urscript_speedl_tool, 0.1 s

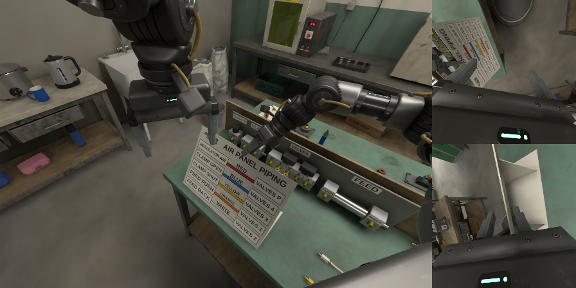R 115 477 446, -62 79 -4, 59 50 63, 40. L -67 242 248, 0 100 0, -97 0 -26, 110. Base. Head -15 45. Camera 753, 0 70 71, 100 0 0

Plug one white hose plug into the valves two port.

speedl(in_tool([0.006, -0.006, 0.105, 0.00, 0.00, 0.00]), a=5) # right
rq_move(162) # right
speedl(in_tool([0.000, 0.000, 0.000, 0.00, 0.00, 0.00]), a=5) # left
rq_move(0) # left
set_base([0.000, 0.000, 0.00])
set_head([0.00, 0.00])
